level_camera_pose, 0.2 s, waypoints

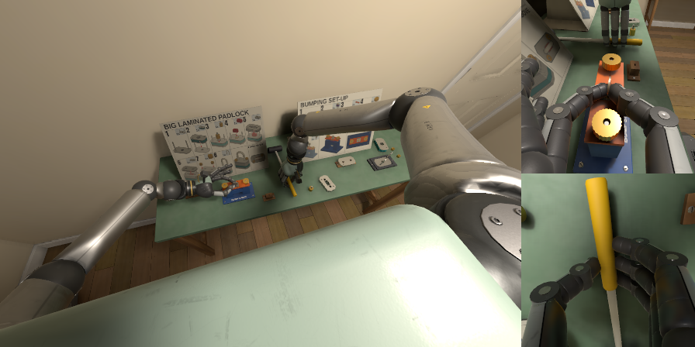R 135 722 399, -1 99 -10, -97 -3 -25, 12, tips 0 -16 144, 23 13 146, 0 14 147, -23 14 146. L -119 647 343, 91 31 28, 28 3 -96, 0, tips 0 8 144, 23 -78 145, 0 -6 146, -23 -77 145. Base. Head -16 58. Camera 1600, 0 85 52, 100 0 0
R534680350499599490403497475012t500500500i500500500m500500500r500500500 L470662336591531528528503404000t500500500i500500500m500500500r500500500 B500500500 E500500

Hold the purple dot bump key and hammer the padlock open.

R534681349499599490403497475000t500521489i500491497m500487494r500488495 Lt500490495m500513494 E501500
